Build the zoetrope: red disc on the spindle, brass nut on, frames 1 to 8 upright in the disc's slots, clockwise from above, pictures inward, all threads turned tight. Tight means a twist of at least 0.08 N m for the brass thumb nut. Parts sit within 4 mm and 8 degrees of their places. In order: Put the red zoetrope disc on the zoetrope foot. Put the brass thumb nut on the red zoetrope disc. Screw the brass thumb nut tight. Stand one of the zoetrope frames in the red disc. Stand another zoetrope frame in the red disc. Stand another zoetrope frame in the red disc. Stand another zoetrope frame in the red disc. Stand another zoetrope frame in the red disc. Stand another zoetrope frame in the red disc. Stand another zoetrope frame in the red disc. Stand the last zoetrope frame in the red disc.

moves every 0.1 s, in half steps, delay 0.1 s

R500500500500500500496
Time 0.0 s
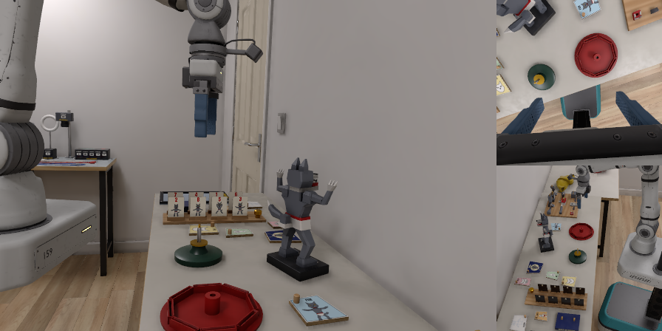C507 R480508417500600500497500400110e392419426

R502520494
R506550483500498500484
R512580472
R515600463500496500478
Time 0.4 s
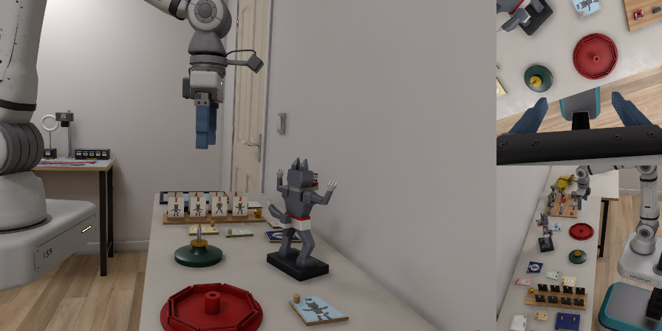C507 R481516415500600500498500400093e395420425

R516612461500494500500
R516614461500494500477
R516614461
R516612461499496497488
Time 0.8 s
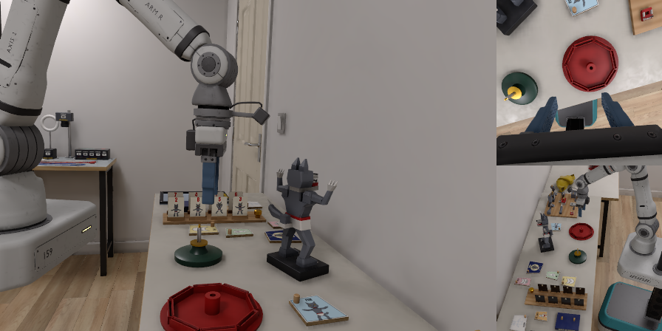C507 R484540407499600500501500400062e409424421

R515614463499494497500
R511614468500494500500
R507600479
R505580491
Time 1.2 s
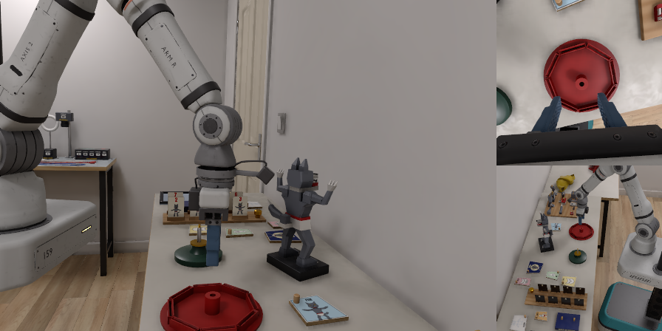C507 R487565399499600501505501400054e427433415

R500548500
R499520502
hold
hold
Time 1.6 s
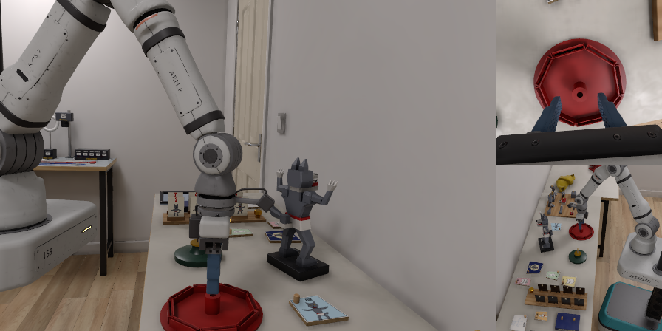C507 R487574399500600500505500400054e435439412

hold
hold
R498526499500500500497
R499552497500500500487
R501558498
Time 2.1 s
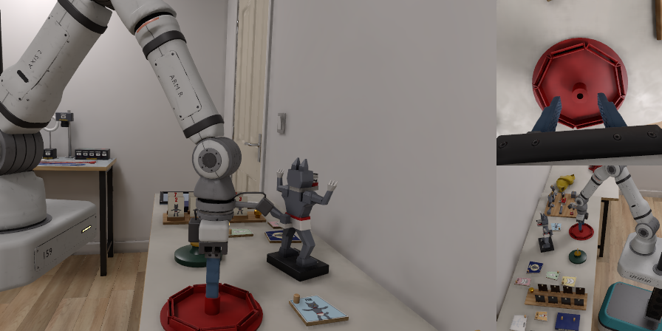C507 R487577399500600500505500400054e436440412

R500544500
R498524499
hold
R500500500
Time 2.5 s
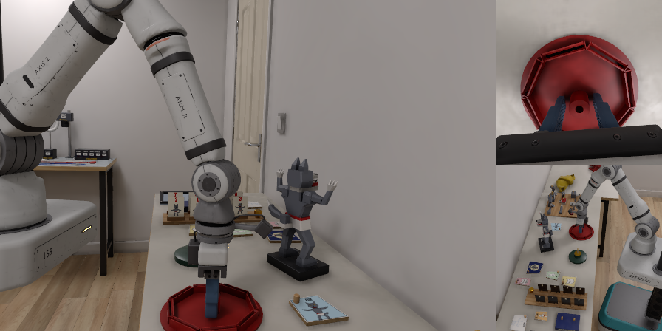C507 R487585398500600500505500400041e442446410

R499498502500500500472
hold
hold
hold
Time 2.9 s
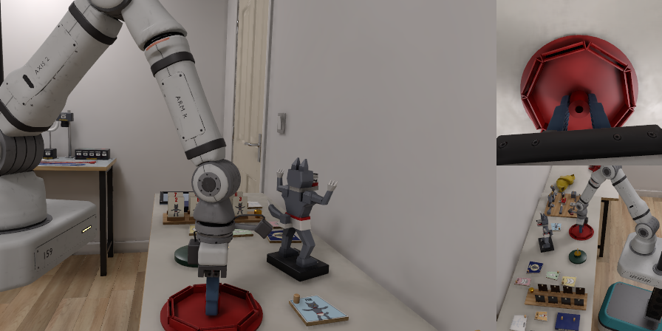C507 R487585399500600500505500400027e442446410

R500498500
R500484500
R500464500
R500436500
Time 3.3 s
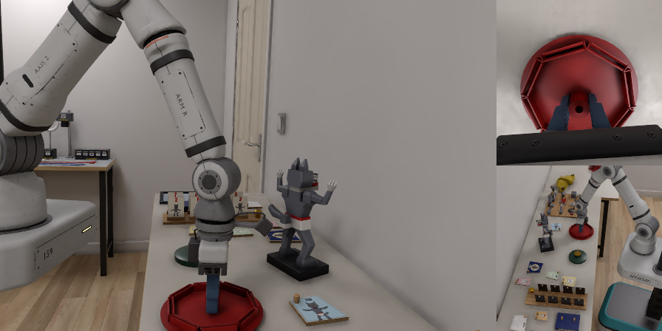C507 R487583399500600500505500400027e442445410

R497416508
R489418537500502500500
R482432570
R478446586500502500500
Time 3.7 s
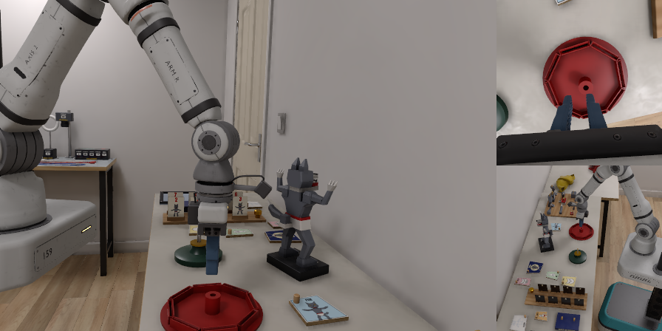C507 R486567404500600500504500400016e431436415

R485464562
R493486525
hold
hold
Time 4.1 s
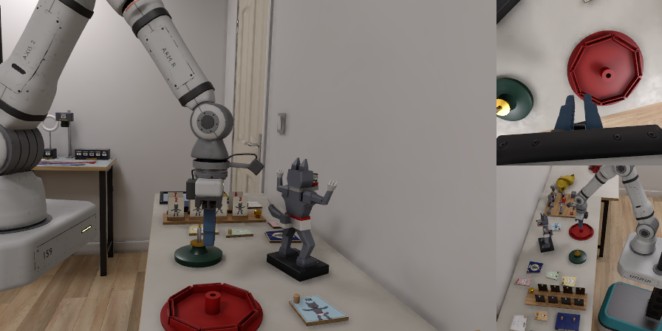C507 R483561414500600500503500400013e423430422

hold
R505502480500500500503
R509504463500500500515
R508502465
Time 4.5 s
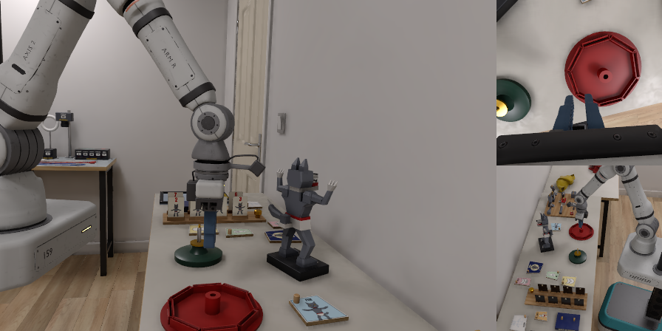C507 R484561412500600500503500400021e424431421

R505500479500500500517
R503500486
R503502486500498500518
R503502486
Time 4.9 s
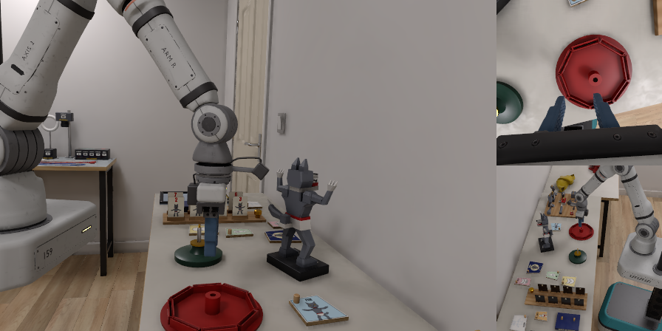C507 R485561407500600500504500400046e425432418

R506504483
R509524469
R510546459
R506554470
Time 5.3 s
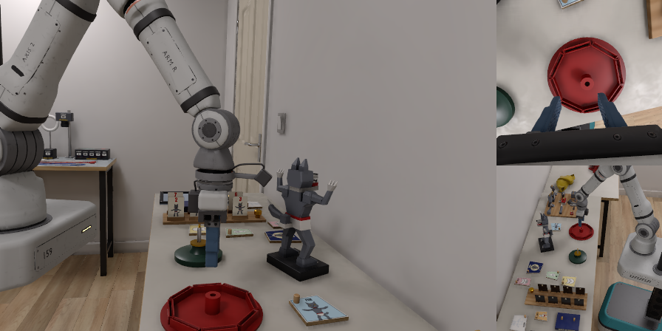C507 R487565402500600501504501400055e428434416

R502548488498500499500
R500528500
hold
hold
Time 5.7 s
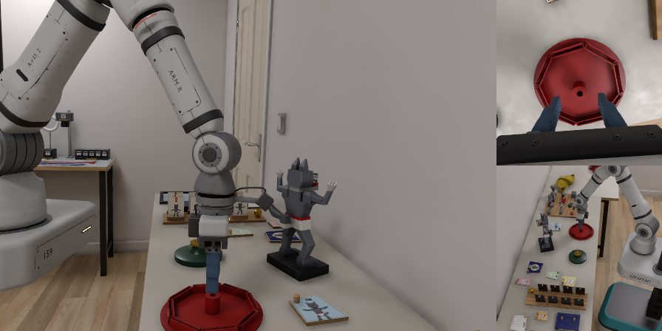C507 R487573399500600500504500400055e434439412

hold
hold
R501530498500500500497
R501556498500500500487
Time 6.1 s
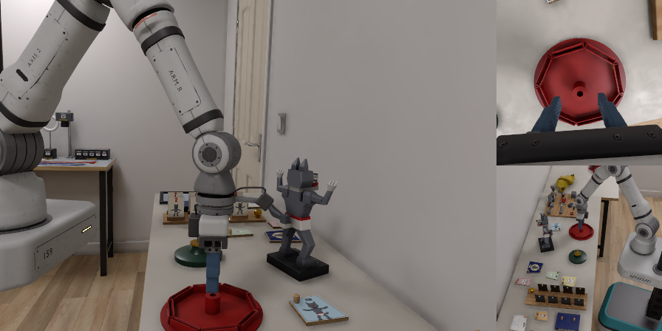C507 R487574399500600500504500400055e434439412

R501560498
R500544500
R498524499
R500508500
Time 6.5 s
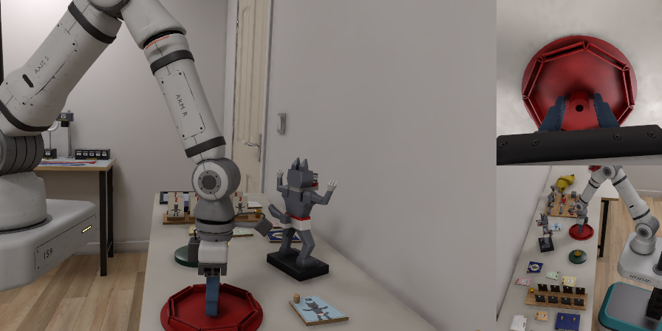C507 R487585399500600500504500400042e442445410

hold
R500498500500500500471
hold
hold
hold
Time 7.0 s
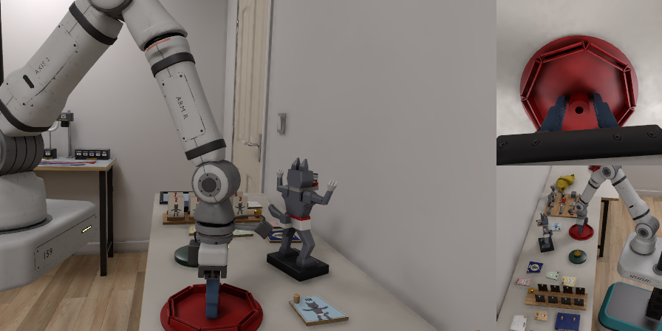C507 R487586399500600500504500400036e442446410

hold
hold
R500498500
R500484500
R500464500
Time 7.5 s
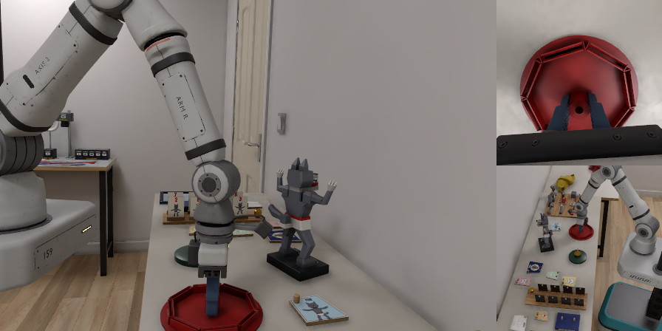C507 R487585399500600500504500400027e442445410

R499434502
R497414508
R489416538
R482430570500502500500
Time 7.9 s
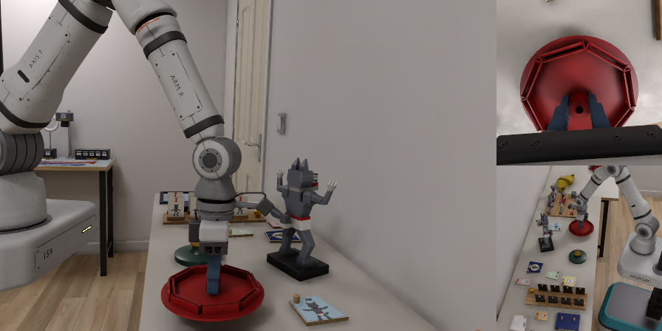C507 R487573399500600500504500400027e434438413

R478444586
R480454582
R483466566
R487476550502502501500
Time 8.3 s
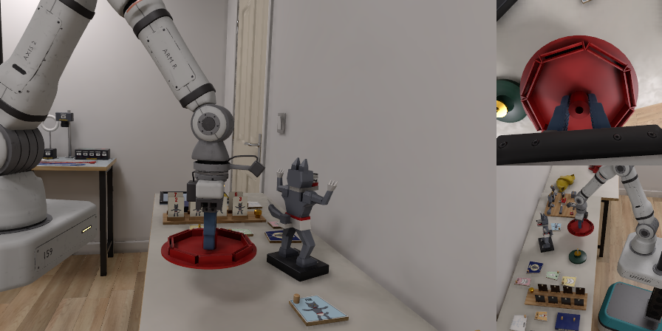C507 R483560416500600499503499400027e423430422

R493488527
hold
hold
hold
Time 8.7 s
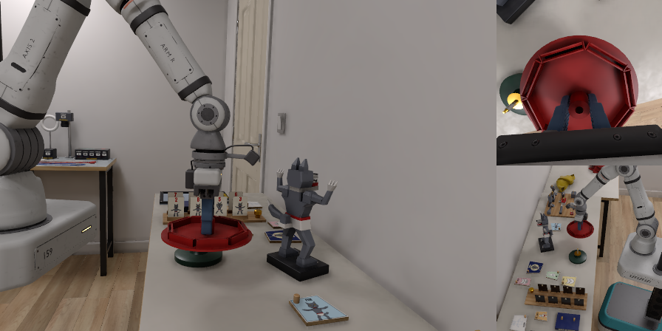C507 R481557422500600500503500400027e420428425

R493488527
R487480557
R478478588
R473480607
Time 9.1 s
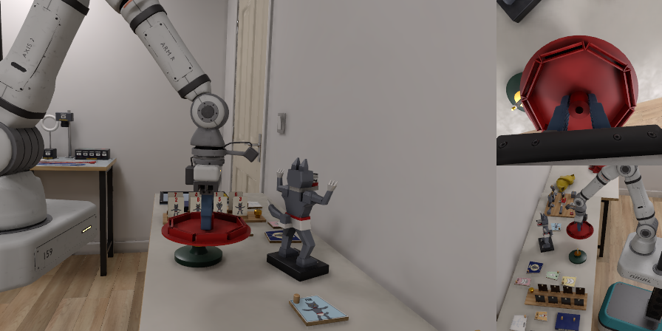C507 R480555428500600500502500400027e417427428

R472486617
R472494615
R477518591
R483540562
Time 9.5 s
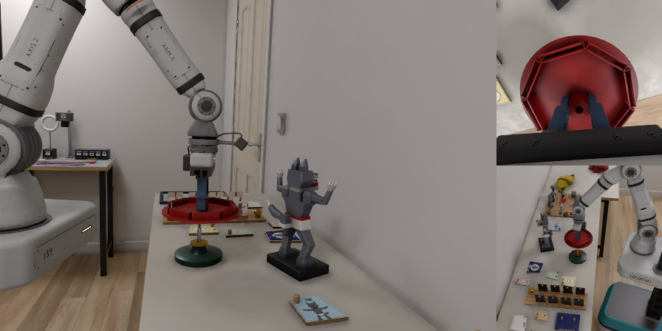C507 R474553455500600499503499400027e413426439

R493548532
R499542510
R500524500
R499506497
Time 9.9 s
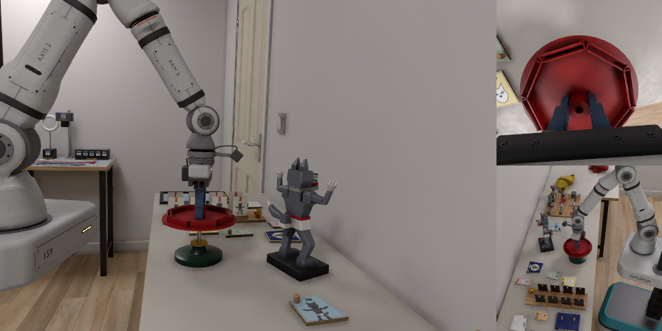C507 R472562461500600500503500400027e418429442

hold
hold
hold
R500504500
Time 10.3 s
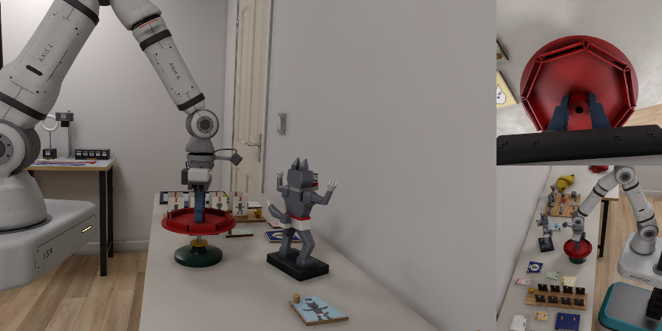C507 R472563460500600500503500400027e419429442

R500508500
R502510501
R500510500
R500510500
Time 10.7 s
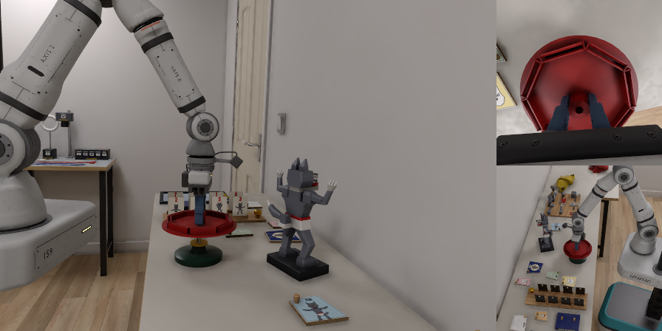C507 R473564460500600500503500400027e420430443

R500510500
R500510500
R500510500
R500510500
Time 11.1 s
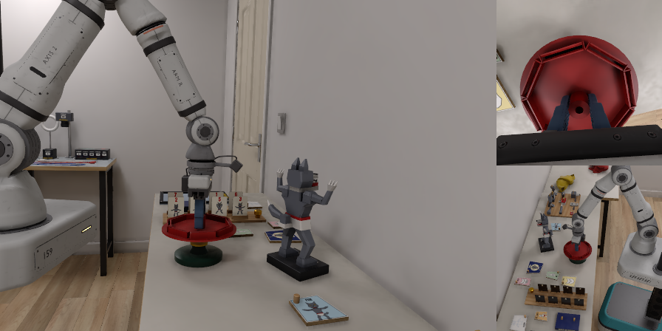C507 R472567460500600500503500400027e422431443

R500510500
R500510500
R500510500
R501508498
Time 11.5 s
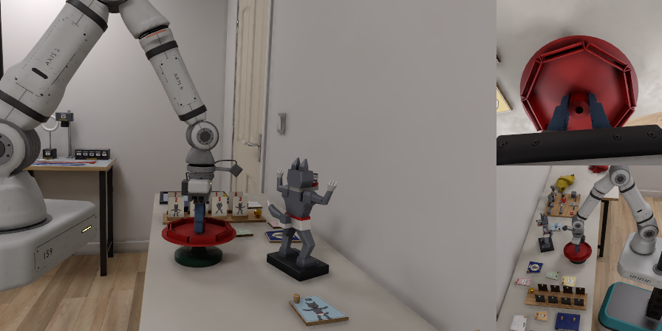C507 R472570460500600500503500400027e424432444

R501510498
R500510500
R500510500
R500510500
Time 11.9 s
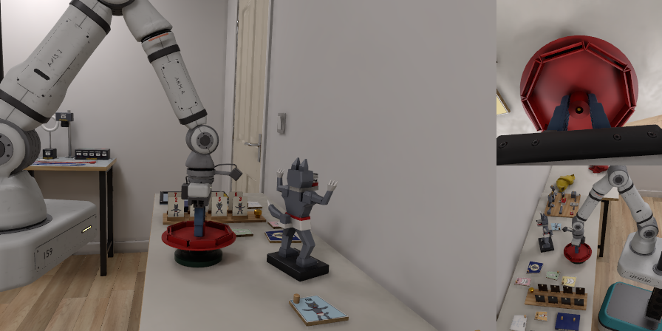C507 R472572460500600500503500400027e426433445

R501510498
R501510498
R500510500
hold
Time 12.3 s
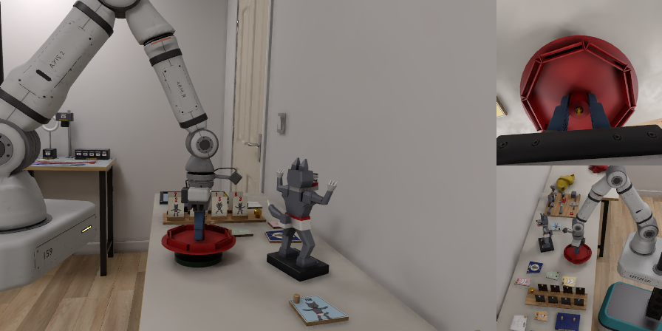C507 R472574460500600500503500400027e428435445

hold
hold
R500500500500500500517
hold
hold
